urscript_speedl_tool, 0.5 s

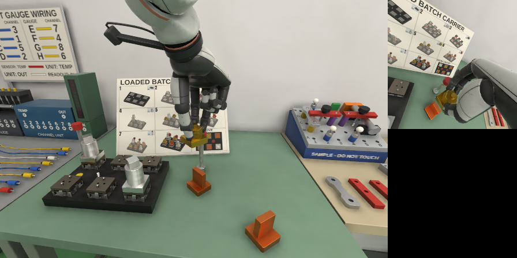R -2 177 414, 1 100 0, 42 0 91, 30, tips 21 41 176, 34 92 178, 9 93 178, -14 61 79, -31 60 72. Base. Camera 1180, 0 40 92, 100 1 0

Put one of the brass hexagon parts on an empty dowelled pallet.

speedl(in_tool([0.215, -0.062, 0.007, -0.01, 0.01, 0.70]), a=5)
rq_move(226)
set_thumb([0.000, 0.000, 0.000])
set_index([0.000, 0.000, 0.000])
set_middle([0.000, 0.000, 0.000])
set_ring([0.000, 0.000, 0.000])
set_little([0.000, 0.000, 0.000])
set_base([0.000, 0.000, 0.000])
